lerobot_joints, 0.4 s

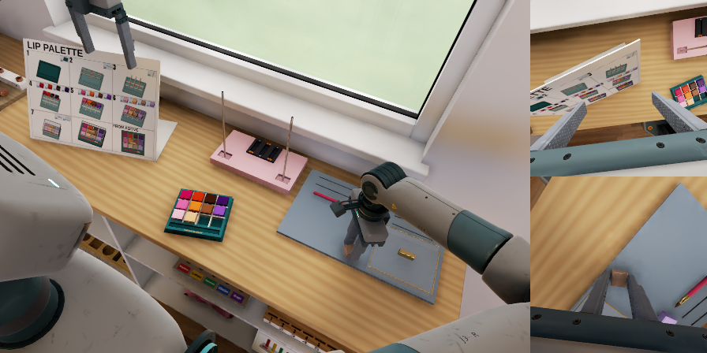R joints 93 50 -106 111 -93 77 -61, 558 -280 35, -1 0 -100, 85 53 -1, 35. L joints 117 57 -97 85 -77 106 -151, 605 457 318, 0 0 -100, 0 -100 0, 128. Torso joints 650. Base. Camera 42 -243 813, 60 26 -76, 45 -89 6
{"right_j1.pos": 93.3, "right_j2.pos": 50.4, "right_j3.pos": -105.7, "right_j4.pos": 111.2, "right_j5.pos": -92.9, "right_j6.pos": 77.2, "right_j7.pos": -61.3, "right_grip.pos": 28, "left_j1.pos": 116.6, "left_j2.pos": 57.3, "left_j3.pos": -97.3, "left_j4.pos": 85.0, "left_j5.pos": -76.9, "left_j6.pos": 106.2, "left_j7.pos": -151.3, "left_grip.pos": 100, "t1.pos": 649.7, "forward.pos": 0.0, "left.pos": 0.0, "turn_left.pos": 0.0}

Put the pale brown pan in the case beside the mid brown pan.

{"right_j1.pos": 93.0, "right_j2.pos": 50.8, "right_j3.pos": -105.6, "right_j4.pos": 111.4, "right_j5.pos": -93.0, "right_j6.pos": 76.7, "right_j7.pos": -62.0, "right_grip.pos": 0, "left_j1.pos": 116.6, "left_j2.pos": 57.3, "left_j3.pos": -97.3, "left_j4.pos": 85.1, "left_j5.pos": -76.9, "left_j6.pos": 106.2, "left_j7.pos": -151.3, "left_grip.pos": 100, "t1.pos": 649.7, "forward.pos": 0.1, "left.pos": 0.0, "turn_left.pos": 0.0}
